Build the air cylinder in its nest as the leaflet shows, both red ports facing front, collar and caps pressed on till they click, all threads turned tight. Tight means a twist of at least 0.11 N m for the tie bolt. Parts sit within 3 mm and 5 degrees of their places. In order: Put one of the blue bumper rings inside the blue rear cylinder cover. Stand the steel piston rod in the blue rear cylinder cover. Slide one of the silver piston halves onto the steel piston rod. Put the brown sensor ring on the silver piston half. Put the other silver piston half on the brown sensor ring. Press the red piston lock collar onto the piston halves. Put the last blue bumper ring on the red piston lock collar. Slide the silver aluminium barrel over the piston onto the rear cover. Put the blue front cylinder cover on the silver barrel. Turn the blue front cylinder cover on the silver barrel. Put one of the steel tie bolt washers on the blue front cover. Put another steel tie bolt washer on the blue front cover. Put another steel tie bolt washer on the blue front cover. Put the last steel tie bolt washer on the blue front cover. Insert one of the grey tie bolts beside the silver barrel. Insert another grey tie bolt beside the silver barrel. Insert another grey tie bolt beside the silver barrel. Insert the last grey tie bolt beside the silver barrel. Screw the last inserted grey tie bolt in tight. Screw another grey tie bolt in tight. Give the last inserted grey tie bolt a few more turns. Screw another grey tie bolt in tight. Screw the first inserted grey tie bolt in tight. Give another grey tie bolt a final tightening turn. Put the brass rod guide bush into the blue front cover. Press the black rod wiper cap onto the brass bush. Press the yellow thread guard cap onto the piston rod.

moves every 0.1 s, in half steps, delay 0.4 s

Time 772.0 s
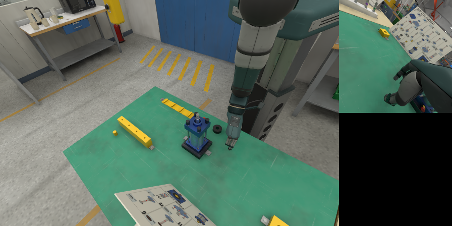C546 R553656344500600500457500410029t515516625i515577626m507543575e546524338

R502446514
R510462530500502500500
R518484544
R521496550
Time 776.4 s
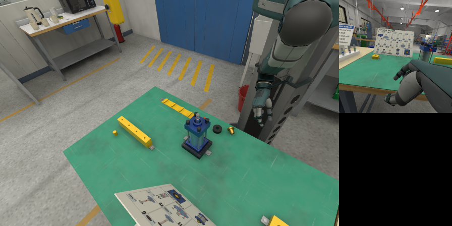C546 R592645362523578442417485447029t515516625i515577626m507543575e580545355

R430508529500532500500
R426508529500532500500
R424508529500532500500
R428508529500530500500
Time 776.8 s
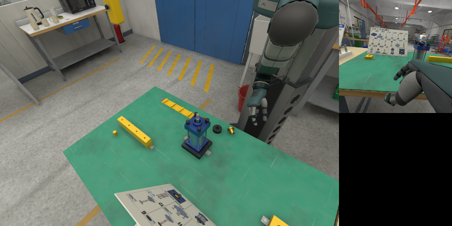C546 R585646364517578440411485456028t515517625i515577626m507543575e572546358

R442506523500522500500
R458504518502516502500
R478502510
R492500504
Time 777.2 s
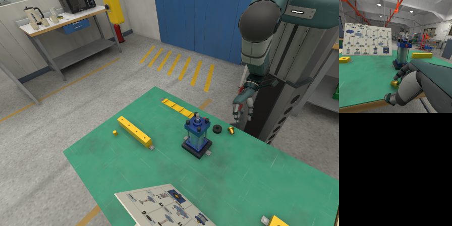C546 R572648369504578437404485475028t515517625i515577626m507543575e557545369

hold
hold
R498516490496500500500
R496530478494498498500
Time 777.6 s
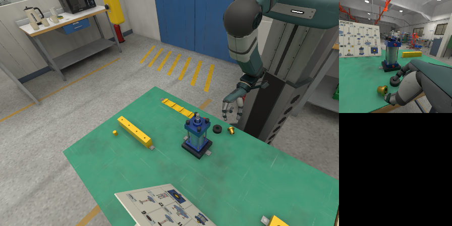C546 R560649373494578438402485490028t515517625i515577626m507543575e550544376

R494538474494496498500
R496538476496496500500
R496530482
R498520488500498500500
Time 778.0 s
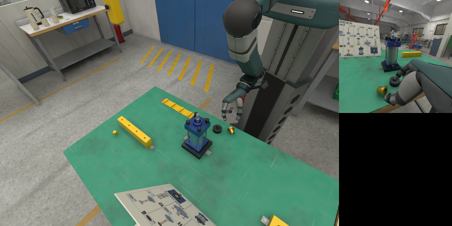C546 R560649373494578438402485490028t515517625i515577626m507543575e550545376

hold
R500502498
R500500500500500500500
hold
